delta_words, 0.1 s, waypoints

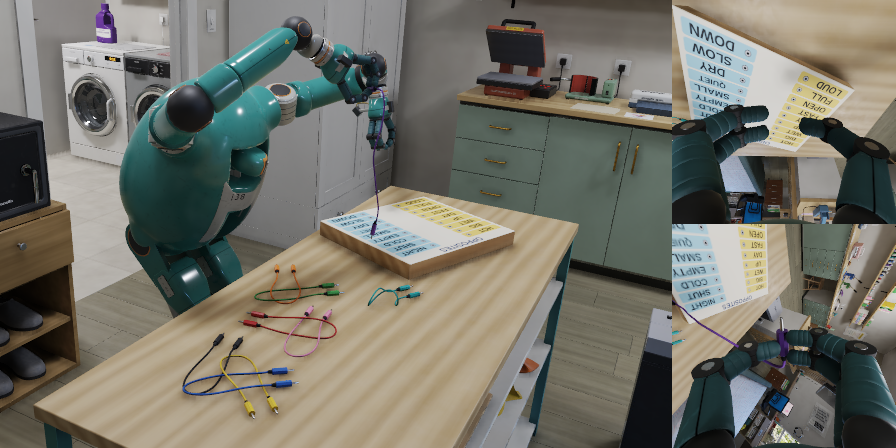R 101 265 1609, 77 53 35, 36 -82 45, 5, tips 0 -12 130, 12 10 131, -12 10 131. L 169 480 1898, 21 97 -12, 50 0 87, 30, tips 0 24 129, 12 -23 130, -12 -23 130. Base. Camera 705, 2 35 94, 100 -6 0

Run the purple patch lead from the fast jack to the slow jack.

R right 0 tipaway 0 close 5t500516488i500487492m500487492 L near 1t500500500i500500500m500500500 B501542500
